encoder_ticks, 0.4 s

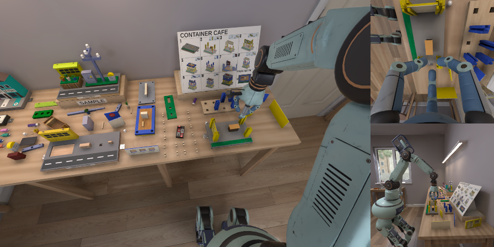R joints 3 21 102 4 50 17, 458 -12 903, -4 4 -100, 93 -37 -5, 23, tips 0 -19 147, 17 10 146, -17 10 147. Torso joints 214. Base. Camera 45 213 1448, 54 2 -84, 4 -100 0
2080,2282,3208,2092,2613,2236,23,0,-19,147,17,10,146,-17,10,147,214,0,0,2048

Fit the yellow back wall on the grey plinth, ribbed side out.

2146,2323,3135,2076,2646,1796,23,0,-20,147,17,10,146,-17,10,147,214,0,0,2048
